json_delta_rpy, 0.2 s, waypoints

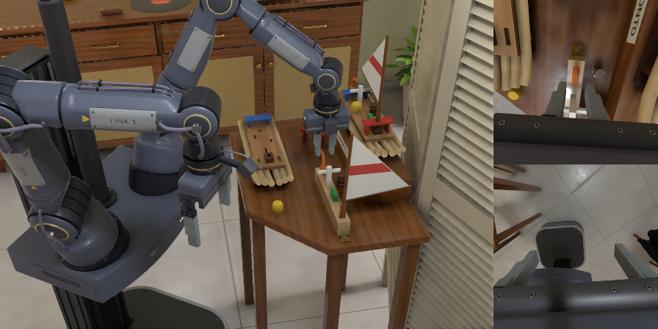R 407 -180 303, 0 0 -100, 0 -100 0, 110. L 458 351 122, 0 0 -100, 84 55 0, 26. Base. Camera 812 -841 990, -36 72 -59, 91 41 -4

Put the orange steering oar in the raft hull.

{"right": {"position": {"x": 0.4, "y": 0.0, "z": -0.1}}, "left": {"position": {"x": 0.0, "y": 0.0, "z": -40.0}, "rotation": {"roll": -0.1, "pitch": -0.4, "yaw": -0.6}}, "base": {"forward": 0.4, "left": -0.7, "turn_left": 0.0}}
